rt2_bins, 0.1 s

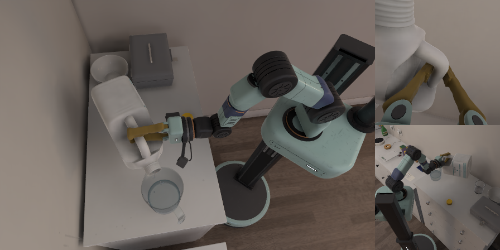R 399 -344 275, 70 -72 -1, 12 11 99, 16. Camera 558 -91 832, -42 -25 -87, -58 81 4

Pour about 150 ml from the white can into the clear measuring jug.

0 127 129 129 128 128 128 255
